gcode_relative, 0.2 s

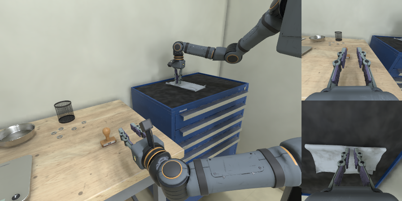R 517 -469 101, 0 0 -100, 82 -58 0, 12. L 628 214 129, 71 -70 0, -70 -71 9, 30. Camera 447 629 416, 22 -90 -38, -97 -22 -5

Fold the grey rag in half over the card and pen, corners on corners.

T1 G91 G1 X6.8 Y-8.5 Z-1.0 A0.1 B0.2 C-1.2 S12.4
